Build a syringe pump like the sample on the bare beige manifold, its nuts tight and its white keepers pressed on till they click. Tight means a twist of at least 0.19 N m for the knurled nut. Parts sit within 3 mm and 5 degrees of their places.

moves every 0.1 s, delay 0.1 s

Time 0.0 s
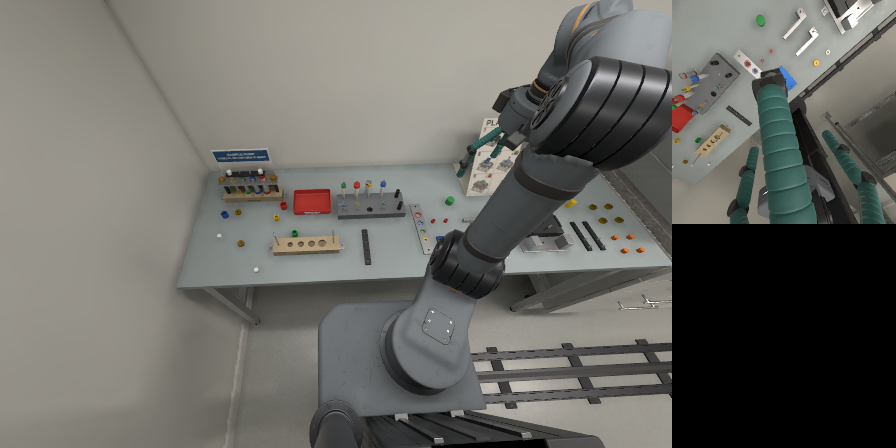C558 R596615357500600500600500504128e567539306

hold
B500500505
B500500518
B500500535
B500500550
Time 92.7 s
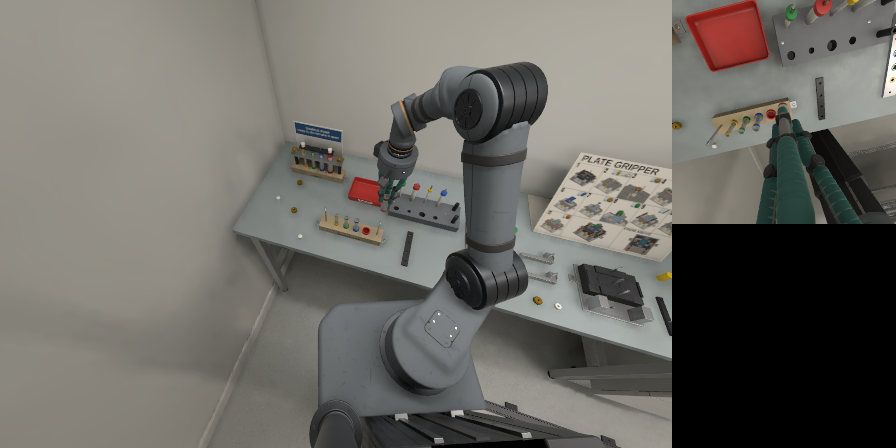C558 R541662375500600500598500521020e556551331

R472532481
R481532487
R490524493
R497514498
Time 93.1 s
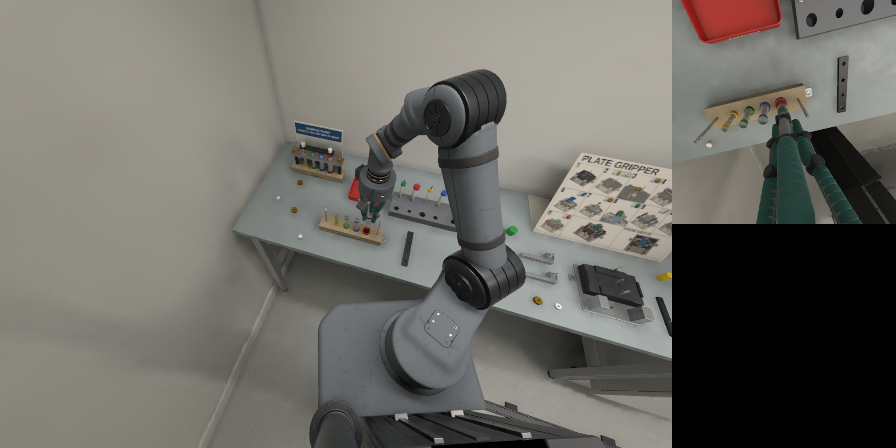C558 R530677367500600500598500521020e546557335

R500506500
R501503500
hold
R500501500
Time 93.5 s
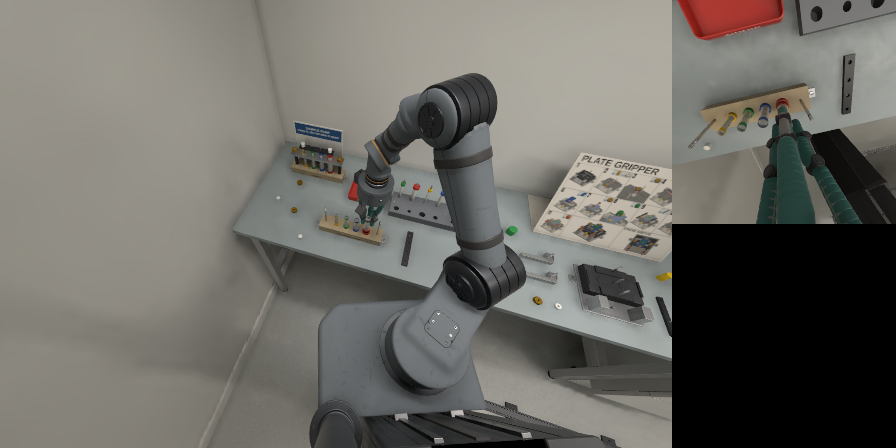C558 R530679367500600500598500521020e545558336

hold
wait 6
R500501500
R500502499
R500502499
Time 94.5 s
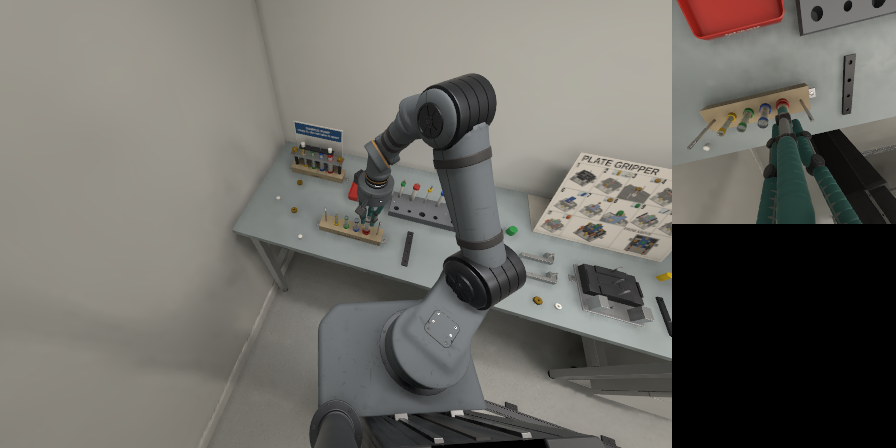C558 R530680368500600500598500521020e545558336

R500503499
R500503500
R500504500
R500504501
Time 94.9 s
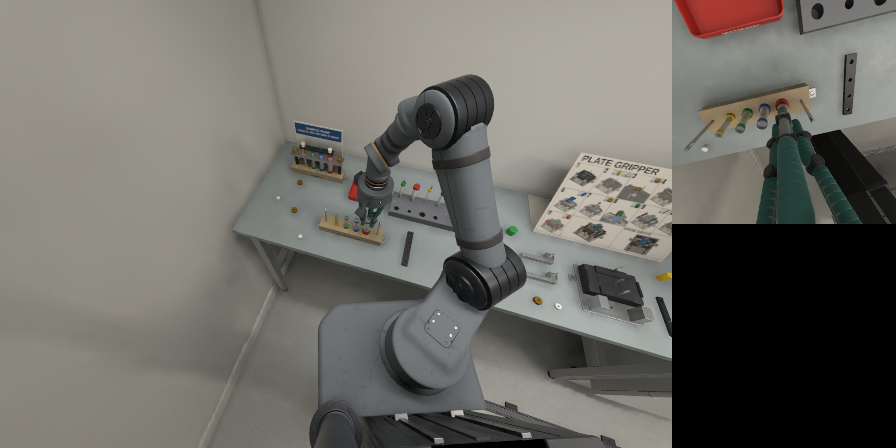C558 R530681367500600500598500521020e545559337

R500505501
hold
hold
R500501501
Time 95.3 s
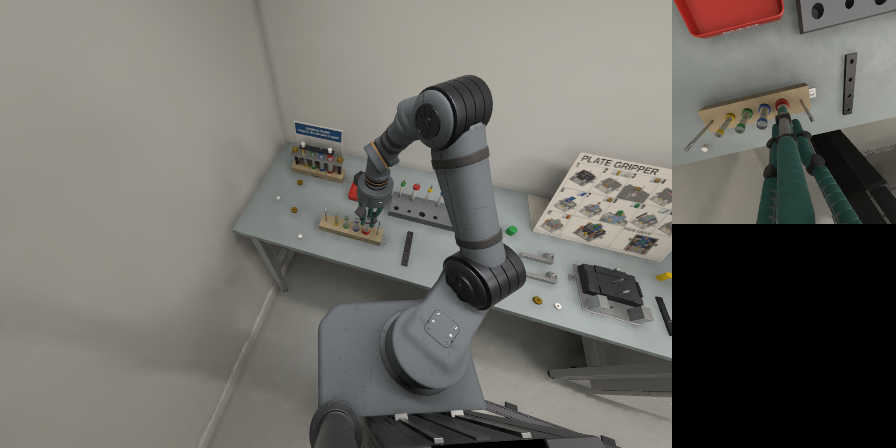C557 R530681368500600499598500521020e545559338

R500497501
R500494500
R500491499
hold
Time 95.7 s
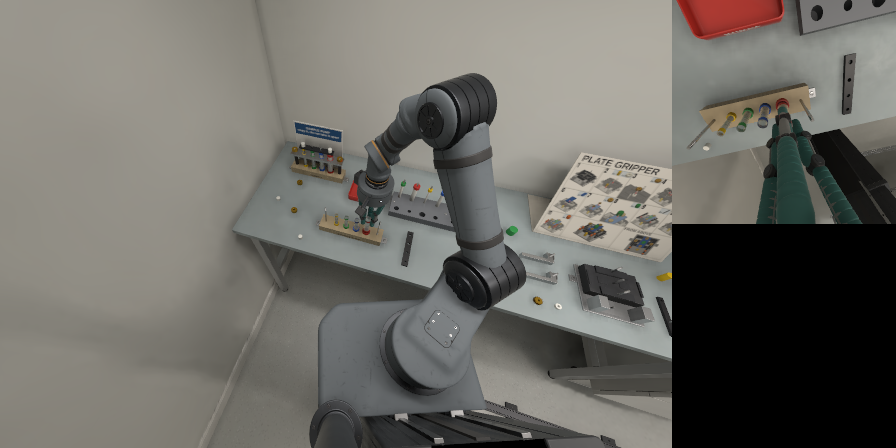C558 R530679367500600500598500521020e545558336

R500499501
R500502501
hold
hold
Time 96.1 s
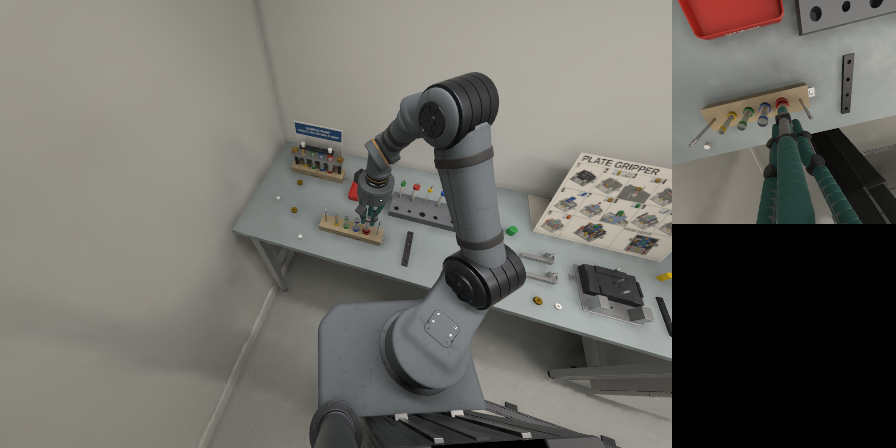C558 R530679367500600500598500521020e546557335

hold
hold
hold
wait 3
R500503500501500501500
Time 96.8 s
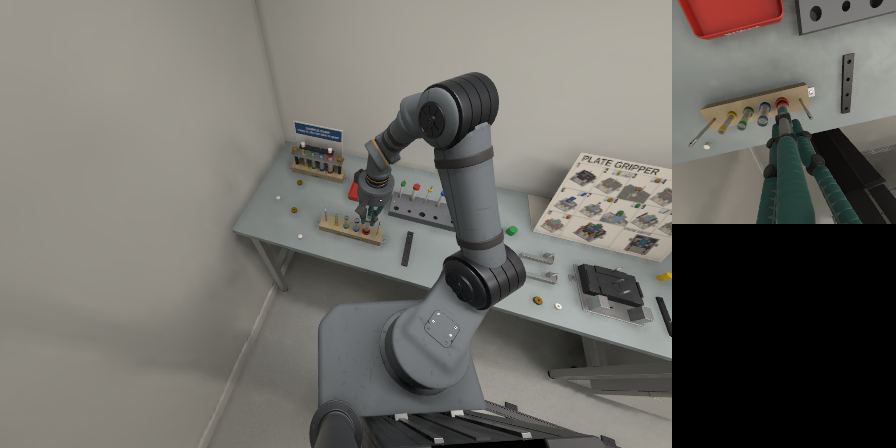C558 R530678367500600500598500521020e546557336

R500505500502500501500
R501504500
R500503500500500501500
R500504500
